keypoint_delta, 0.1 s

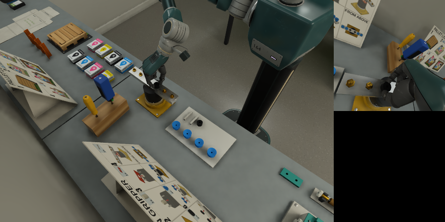R -80 617 564, 1 100 -1, -90 1 -43, 9, tips 15 29 124, 15 62 125, 6 44 67, -10 40 59, -21 40 54. Base. Camera 765, -5 82 57, 100 6 0

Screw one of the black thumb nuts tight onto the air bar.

R501500500494501487505501515t502513496i502486495m500500498r500501498l500501499 B500500500
